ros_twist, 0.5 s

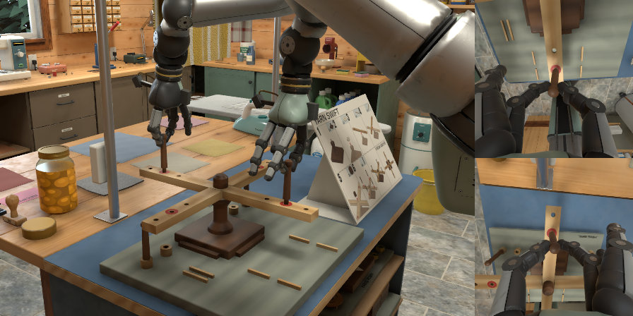R 722 -124 238, 18 -9 -98, -2 -100 8, 8, tips 0 -13 145, 23 85 142, 0 12 146, -23 79 144. L 397 -68 237, 3 5 -100, -33 -94 -6, 8, tips 0 14 145, 23 -78 145, 0 -12 146, -23 -88 140. Base. Camera 126 819 548, 38 -87 -31, -92 -40 2

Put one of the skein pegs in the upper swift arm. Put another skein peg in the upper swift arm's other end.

right_twist: {linear: {x: 0.000, y: -0.001, z: -0.024}, angular: {x: 0.00, y: 0.00, z: 0.00}}
right_gripper: {position: 0.000}
right_thumb: {thumb_x: 0.000, thumb_y: 0.000, thumb_z: 0.000}
right_index: {index_x: 0.000, index_y: 0.000, index_z: 0.000}
right_middle: {middle_x: 0.000, middle_y: 0.000, middle_z: 0.000}
right_ring: {ring_x: 0.000, ring_y: 0.000, ring_z: 0.000}
left_twist: {linear: {x: 0.001, y: -0.001, z: -0.024}, angular: {x: 0.00, y: 0.00, z: 0.00}}
left_gripper: {position: 0.000}
left_thumb: {thumb_x: 0.000, thumb_y: 0.000, thumb_z: 0.000}
left_index: {index_x: 0.000, index_y: 0.000, index_z: 0.000}
left_middle: {middle_x: 0.000, middle_y: 0.000, middle_z: 0.000}
left_ring: {ring_x: 0.000, ring_y: 0.000, ring_z: 0.000}
cmd_vel: {linear: {x: 0.000, y: 0.000}, angular: {z: 0.000}}
